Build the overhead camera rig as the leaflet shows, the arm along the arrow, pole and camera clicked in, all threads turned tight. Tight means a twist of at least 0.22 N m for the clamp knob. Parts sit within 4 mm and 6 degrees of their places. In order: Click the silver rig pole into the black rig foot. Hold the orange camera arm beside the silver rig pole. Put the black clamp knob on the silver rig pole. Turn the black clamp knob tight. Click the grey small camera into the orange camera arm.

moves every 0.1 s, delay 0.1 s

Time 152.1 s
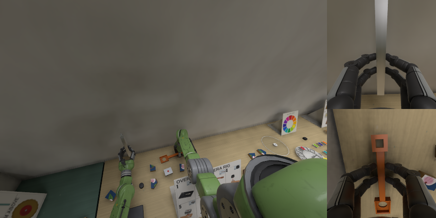C540 R532722367499600499533500405028t518478646i518522646m482522646r482478646e539628297 L436676351480500598598500520013t519513646i518484646m482485646r482514645e448651216

Rt500497501i500505501m500505501r500496501
Rt500503500i500496500m500496500r500504500
R500500499t500505500
R500500499501499500500t500506500i500494500m500494500r500506500
R500500499t500505500i500494500m500494500r500506500
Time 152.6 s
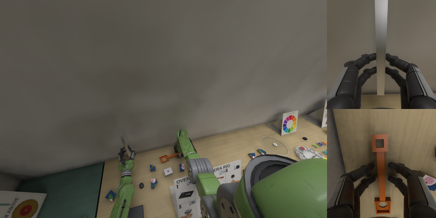C540 R532722367499600500533500406026t518479647i518521647m482521647r482478647e539628297 L436676351480500598598500520013t519513646i518484646m482485646r482514645e448651216

Rt500505500i500495500m500494500r500506500 Lt499469482i501546466
Rt500505500i500494500m500494500r500506500
Rt500505500i500494500m500494500r500506500
Rt500501500i500494500m500494500r500506500
Rt500507497i500490496m500489496r500510496
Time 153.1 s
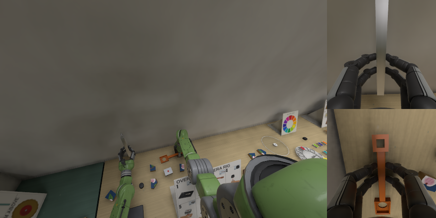C540 R532722368499600500534500406015t518484647i518515648m482515648r482485648e539628297 L436676351480500598598500520013t518513646i518484646m482485646r482514645e448651216

Rt500520490i500472485m500472485r500528485
Rt500531482i500459472m500458471r500542471
Rt500533480i500456468m500456468r500545467
Ri500457469
R500498499
R500494499t500531481r500543469
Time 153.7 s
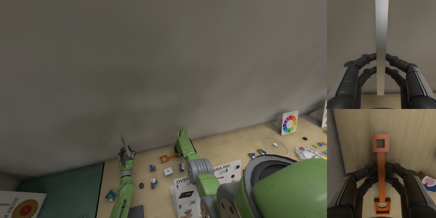C540 R532722367499600500534500406011t518487646i518514646m482514646r482487646e539628297 L436676351480500598598500520013t518513646i518484646m482485646r482514645e448651216

R500487499
R500476499
R500464498
R500450499
R499441498e500479493 Le500501501
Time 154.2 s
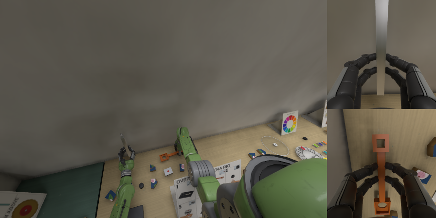C540 R532710367499600501534501406011t518487646i518514646m482514646r482487646e539625292 L436676351480500598598500520013t518513646i518484646m482485646r482514645e448651216

R499437498
R500437498
R500437499
R500437499
R500437498e499482505
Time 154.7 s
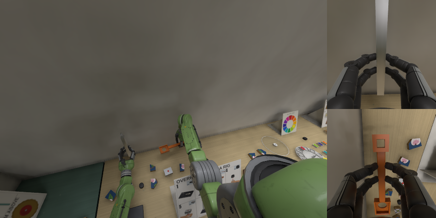C540 R532677367499600501533502406011t518487646i518514646m482514646r482487646e539612289 L436676351480500598598500520013t518513646i518484646m482485646r482514645e448651216

R500437498e499485507
R500438498e499483510
R500443498e498481511
R499457498e499485510
R499473499e499489508
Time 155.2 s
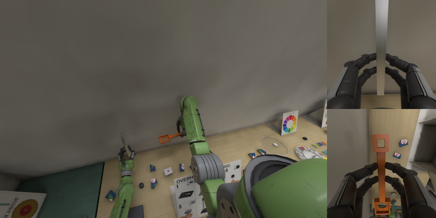C540 R532646366499600501533501406011t518487646i518514646m482514646r482487646e539605292 L436676351480500598598500520013t518513646i518484646m482485646r482514645e448651216

R500487499
hold
hold
hold
B498500500
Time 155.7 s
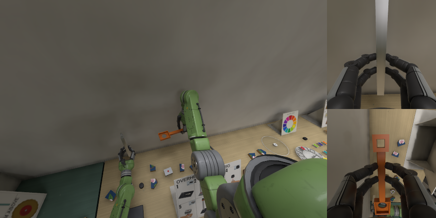C540 R532641366499600500534500406011t518487646i518514646m482514646r482487646e539603293 L436676351480500598598500520013t518513646i518484646m482485646r482514645e448651216

B492502500
B483503500
L500498496500500500500 B473505500
R500496494 B464506500
B456508500
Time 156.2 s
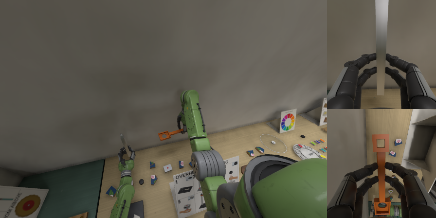C540 R533642365499600500533500406011t518487646i518514646m482514646r482487646e539603290 L437676349480500598598500520013t518513646i518484646m482485646r482514645e448651213

B449509500
B443511500
B439512500
B435512500
B433512500
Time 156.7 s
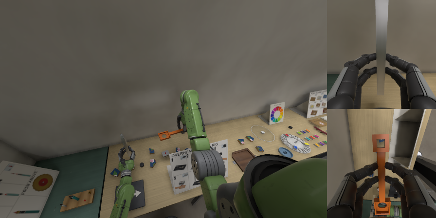C540 R532641366499600500534500406011t518487646i518514646m482514646r482487646e539603296 L436676350480500598598500520013t518513646i518484646m482485646r482514645e447651219

B431512499
B431513499
B433512500
B436512500
B440511500
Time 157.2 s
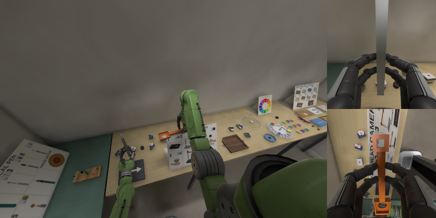C540 R532641367499600500534501406011t518487646i518514646m482514646r482487646e538603298 L436676351480500598598500520013t518513646i518484646m482485646r482514645e447651221

B445510500
B451509500
Lt501469482i500546465r500459473 B458508500
B466506500
B474504500
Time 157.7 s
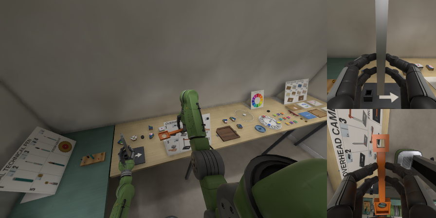C540 R532641367499600501534501406011t518487646i518514646m482514646r482487646e538603297 L436676352480500598598500520013t519513646i518484646m482485646r482514646e448651220

B484503500
B493502500
Rt500530482i500456468m500456467
hold
hold
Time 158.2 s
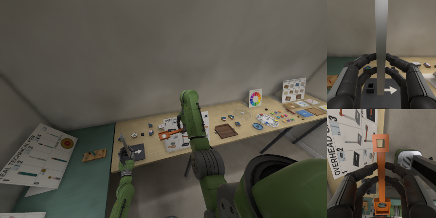C540 R532641367499600500534500406011t518487646i518514646m482513646r482486646e539603293 L436676351480500598598500520013t519513646i518484646m482485646r482514646e448651216

hold
hold
hold
hold
hold
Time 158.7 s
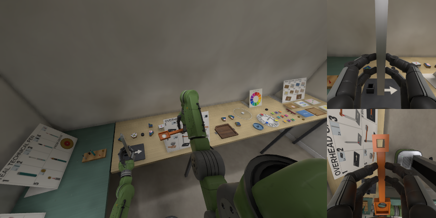C540 R532641367499600500534501406011t518487646i518514646m482513646r482486646e539603294 L436676351480500598598500520013t519513646i518484646m482485646r482514646e448651217

hold
L492502506
L483505514500499500500
L472512524
L465519529500499500500
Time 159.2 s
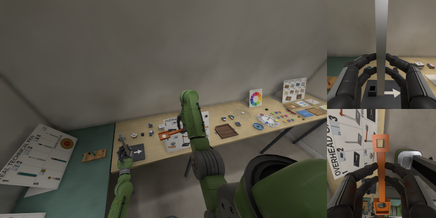C540 R532641367499600500534500406011t518487646i518514646m482513646r482486646e539603293 L429679357479500598598500521013t519513646i518484646m482485646r482514646e448652224

L472523522500498500500
L485521511
L495513503
hold
hold
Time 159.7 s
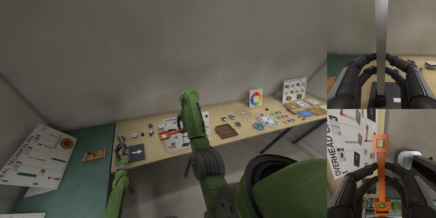C540 R532641366499600500534500406011t518487646i518514646m482513646r482486646e539603293 L422688364477500597597500523013t519513646i518484646m482485646r482514646e447651235

hold
L500499499
hold
hold
hold
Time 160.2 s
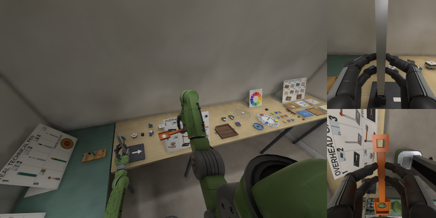C540 R532641367499600500534500406011t518487646i518514646m482513646r482486646e539603293 L422688364477500597597500523013t519513646i518484646m482485646r482514646e446651235

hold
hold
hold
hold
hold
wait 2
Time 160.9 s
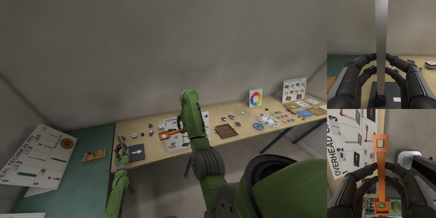C540 R532641366499600500534500406011t518487646i518514646m482513646r482486646e539603293 L422688364477500597597500523013t519513646i518484646m482485646r482514646e446651235

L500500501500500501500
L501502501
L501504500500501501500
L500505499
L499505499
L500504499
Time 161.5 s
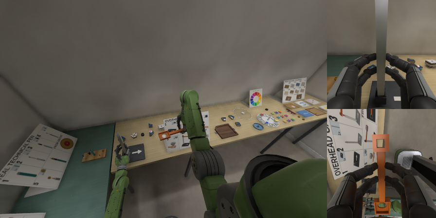C540 R532641366499600500534500406011t518487646i518514646m482513646r482486646e539603293 L422690364478500598598501522013t519513646i518484646m482485646r482514646e446651237

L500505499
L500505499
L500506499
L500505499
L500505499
